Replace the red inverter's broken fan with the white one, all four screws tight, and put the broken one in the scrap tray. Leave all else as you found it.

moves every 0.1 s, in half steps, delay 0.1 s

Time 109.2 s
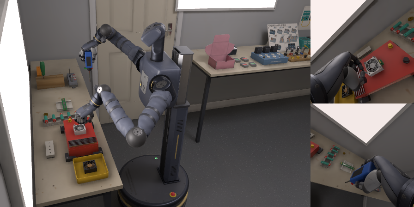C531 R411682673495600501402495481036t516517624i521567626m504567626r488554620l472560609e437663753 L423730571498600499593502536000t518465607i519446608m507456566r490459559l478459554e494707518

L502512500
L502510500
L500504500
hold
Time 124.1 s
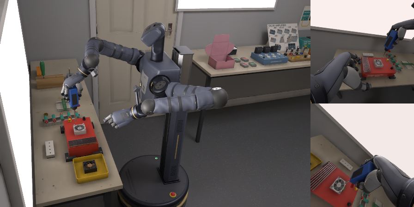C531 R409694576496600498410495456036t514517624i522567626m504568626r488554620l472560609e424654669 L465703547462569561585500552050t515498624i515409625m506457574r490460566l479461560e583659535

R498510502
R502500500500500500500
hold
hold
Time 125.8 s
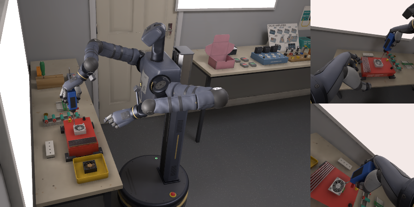C531 R407699576495600498409494459036t514517624i522566626m504568626r488554620l472560609e423657668 L465703548462569561585500552050t515498624i515409625m506457574r490460566l479461560e583659535

hold
hold
hold
hold
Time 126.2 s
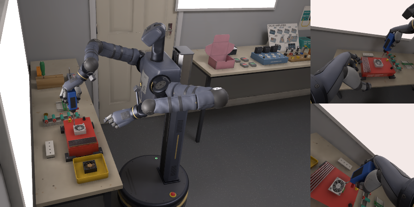C531 R407699576495600498409494459036t514517624i522566626m504568626r488554620l472560609e424657668 L465703548462569561585500552050t515498624i515409625m506457574r490460566l479461560e583659535

R500518500
Rr500501500
hold
hold
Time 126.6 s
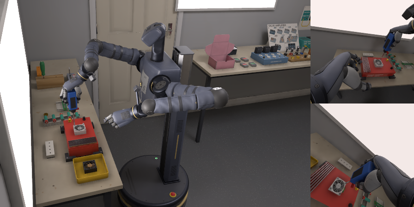C531 R407699576495600498409494459036t514517624i522566626m504568626r488554620l472560609e423657668 L465703548462569561585500552050t515498624i515409625m506457574r490460566l479461560e583659535

Rr500499500
hold
hold
R498518500r500501500
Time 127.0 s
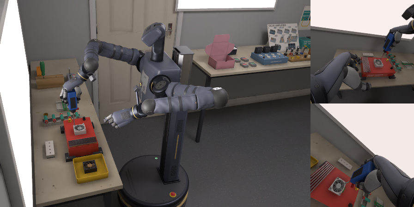C531 R407699576495600498409494459036t514517624i522566626m504568626r488554620l472560609e423657668 L465703548462569561585500552050t515498624i515409625m506457574r490460566l479461560e583659535

hold
hold
Rt506542486r501499500
hold
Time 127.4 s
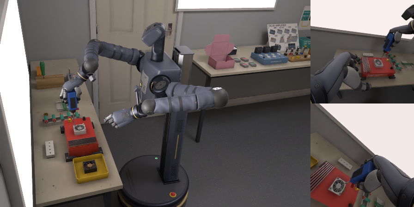C531 R407700576495600498409494459036t514517624i522566626m504568626r488554619l472560609e423657668 L465703548462569561585500552050t515498624i515409625m506457574r490460566l479461560e583659535

hold
hold
hold
R500516502
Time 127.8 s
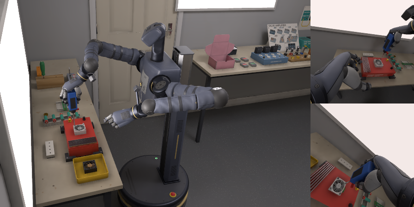C531 R407700576495600498409495459036t515516624i522566626m504568626r488554620l472560609e423657668 L465703548462569561585500552050t515498624i515409625m506457574r490460566l479461560e583659535

Rr500501500
R498516500
hold
R500516500t504542486m501486495r500499500
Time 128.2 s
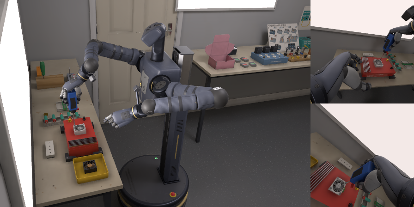C531 R407700576495600498409494459036t515517624i522567626m504568626r488554619l472560609e423657668 L465703548462569561585500552050t515498624i515409625m506457574r490460566l479461560e583659535

hold
Rt511541486m500483494
Rt515540487m499481494r501494497
Rt519540487i497476491m498480493r501492497
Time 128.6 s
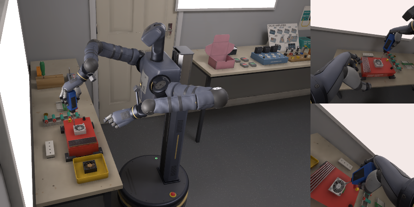C531 R407700576494600497410494458035t505518623i523565626m506571627r487559621l472560609e423658669 L465703548462570561585500552050t515498624i515409625m506457574r490460566l479461560e583659535

R500518502
Rt521540487r501493497
hold
Rt522541486
hold
R500514502t523541486
R500500502t524541485
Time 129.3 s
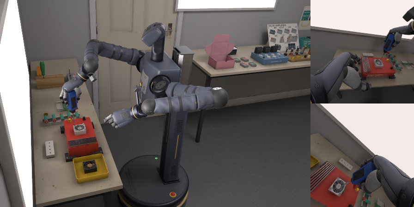C531 R407700576494600497410494457036t506518623i522565626m505571627r487558621l472560609e423658669 L465703548462569561585500552050t515498624i515409625m506457574r490460566l479461560e583659535

R500488500502502498500
R502484500502492498500
R502484500500482498500
R504482500500476500500
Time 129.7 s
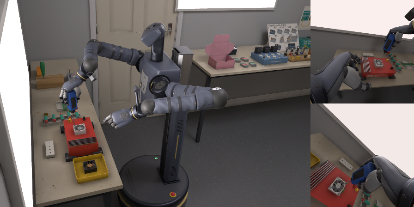C531 R407700576495600498412495452036t509517623i522566626m504571627r487557621l472560609e422658670 L464703547463569561585500552050t515498624i515409625m506457574r490460566l479461560e583659535

R506482500500474500500
R506480500500480500500
R506478500498488500500t516543484i498474490m500484494r500499500
R506474500498490500500t502542486m501485494r500501501
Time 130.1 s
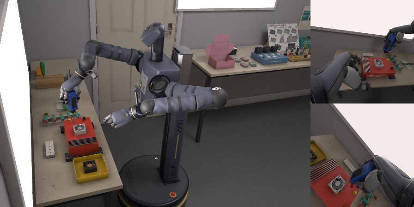C531 R407700576496600498424495435036t517516624i521567626m504568627r488553619l472560609e420660674 L464703547463570561585500552050t515498624i515409625m506457574r490460566l479461560e583659535

R506472500500490500500
R506470498498488500500r500503502
R508486498502488500500e502494500
R506500486502508500500e511488480
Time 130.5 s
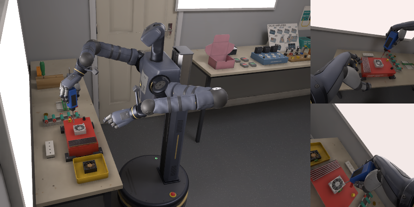C531 R408695575496600496431494428036t517517624i518567626m504567626r488552619l472560609e420660675 L465703547462569561585500552050t515498624i515409625m506457574r490460566l479461560e583658535

R507500476500528500500r500505502e521482459
R513496472500536500500e527482451
R515492474500536500500e531482447
R513492476500536500500
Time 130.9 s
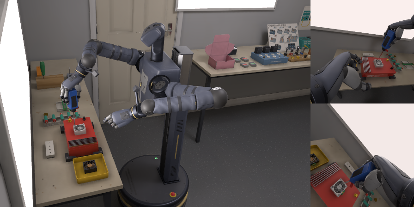C531 R410695571496600497421495439036t517517624i518567626m504568627r488553620l472560609e423657668 L465703547462570561585500552050t515498624i515409625m506457574r490460566l479461560e583659535

R509494478500532500500
R506506484500522500500
R504516492500512502500
R502512498
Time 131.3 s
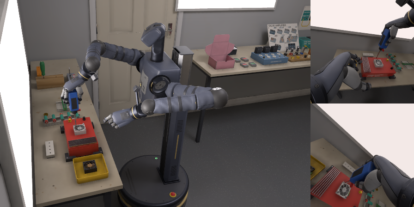C531 R412695566496600498409495458036t517517624i518567626m504568627r488553620l472560609e429655658 L465703547462569561585500552050t515498624i515409625m506457574r490460566l479461560e583659535

R502502502
hold
hold
R500498500r500503501
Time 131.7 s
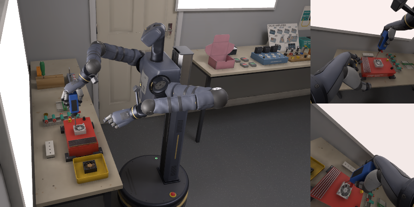C531 R412697566495600498409495460036t517517624i518567626m504568627r488553620l472560609e430656657 L465703547462570561585500552050t515498624i515409625m506457574r490460566l479461560e583659535

R498504504
R496510506
R496512504
R498510502
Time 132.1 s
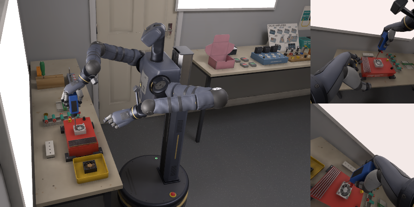C531 R411698566495600498409495460036t517517624i518567626m504568626r488553619l472560609e429657658 L465703547462569561585500552050t515498624i515409625m506457574r490460566l479461560e583659535

R500512502
R500516500502500498500
R500516500
hold
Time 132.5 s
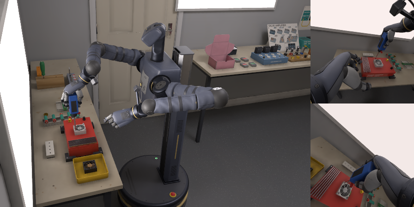C531 R411699566495600498409494460036t517517624i518567626m504568626r488553619l472560609e428657658 L465703548462569561585500552050t515498624i515409625m506457574r490460566l479461560e583659535

hold
R500516500
hold
hold
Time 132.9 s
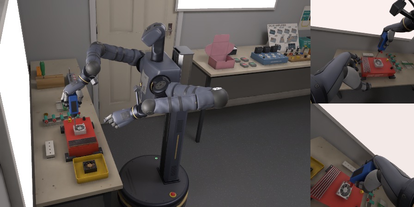C531 R411699566495600498409494460036t517517624i518567626m504568626r488553619l472560609e428657658 L465703548462569561585500552050t515498624i515409625m506457574r490460566l479461560e583659535

hold
hold
R500516500
hold
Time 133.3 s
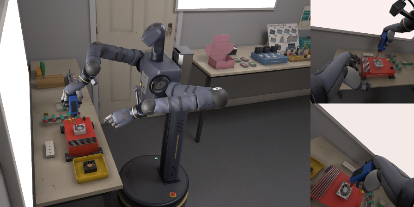C531 R411699566495600498409494460036t517517624i518567626m504568626r488553619l472560609e428658658 L465703548462569561585500552050t515498624i515409625m506457574r490460566l479461560e583659535

R500516500
hold
hold
hold
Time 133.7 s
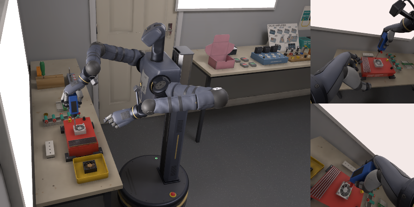C531 R411699566495600498409494460036t517517624i518567626m504568626r488553619l472560609e428658658 L465703548462569561585500552050t515498624i515409625m506457574r490460566l479461560e583659535

hold
R500516500
hold
hold
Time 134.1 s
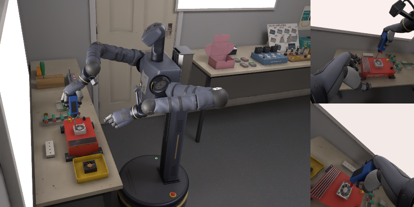C531 R411699566495600498409494460036t517517624i518567626m504568626r488553619l472560609e428658658 L465703548462569561585500552050t515498624i515409625m506457574r490460566l479461560e583659535

R500516500
hold
hold
hold
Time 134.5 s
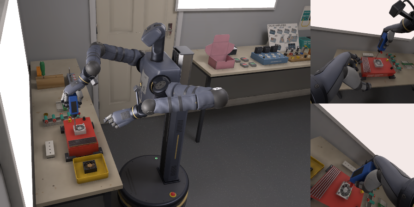C531 R411699566495600498409494460036t517517624i518567626m504568626r488553619l472560609e428658658 L465703548462569561585500552050t515498624i515409625m506457574r490460566l479461560e583659535

Rt503541485r500502501
hold
R500516500
hold
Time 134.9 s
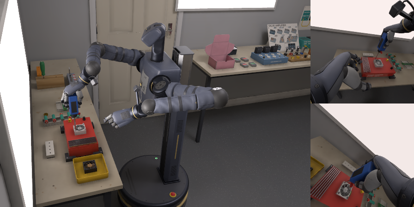C531 R411700566495600498409494460035t517517624i518568626m504568626r488552619l472560609e428658658 L465703548462569561585500552050t515498624i515409625m506457574r490460566l479461560e583659535

hold
hold
hold
hold
